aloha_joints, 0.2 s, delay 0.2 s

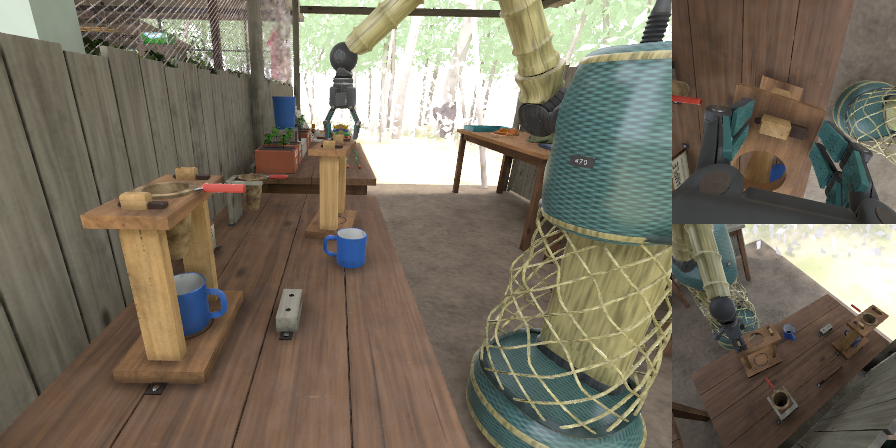R joints 148 0 -34 104 23 -51 -100, 664 -505 1059, 0 0 -100, -83 56 0, 79. Torso joints 599. Base. Camera 1170 537 1187, -40 -84 -36, -91 42 2
[2.579, -0.001, -0.589, 1.817, 0.398, -0.885, -1.754, 0.71, 0.599, 0.000, 0.000, 0.000]

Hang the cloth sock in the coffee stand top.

[2.562, -0.044, -0.650, 1.726, 0.442, -1.004, -1.581, 0.67, 0.598, 0.000, 0.000, 0.000]
